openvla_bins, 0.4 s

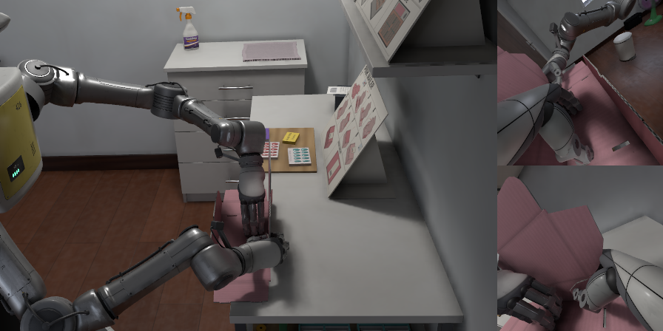R 44 182 1358, 5 -9 100, 100 -3 -5, 3, tips 18 45 131, 24 65 134, 6 65 134, -11 65 131. L 1 151 1472, 5 88 48, -6 -47 88, 73, tips 11 -6 133, 24 -95 135, 6 -95 134, -11 -97 131. Base. Camera 1659, -5 -87 -48

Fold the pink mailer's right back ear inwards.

126 128 128 128 128 128 7 130 116 134 128 139 132 128 134 130 128 131 130 128 128 128 128 128 128 177 128 128 128 128 128 128 128 128 128 128 128 128 128 128 128
